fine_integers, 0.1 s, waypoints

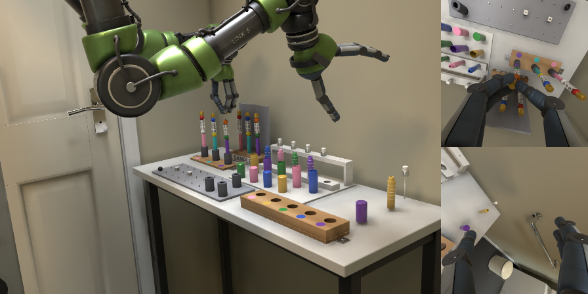R 579 -349 300, 78 -24 -58, 47 -39 79, 126, tips 0 -75 146, 12 74 147, -12 74 147. L 650 220 192, 1 -4 -100, -15 99 -4, 2, tips 0 10 145, 12 -8 147, -12 -11 147. Base. Camera -174 -952 416, 55 80 -24, 81 -58 -7
57878,-34861,29956,20131,11490,8278,12610,0,-7485,14559,1152,7368,14672,-1151,7368,14672,65021,21972,19217,-2370,31234,-657,232,0,989,14502,1152,-818,14675,-1152,-1087,14686,0,0,0

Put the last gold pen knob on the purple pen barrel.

57847,-34813,29978,20130,11489,8282,12610,0,-7483,14560,1152,7360,14675,-1151,7360,14675,65250,22011,19227,-2357,31204,-676,0,0,493,14303,1152,-410,14567,-1151,-529,14509,-5,-32,-4
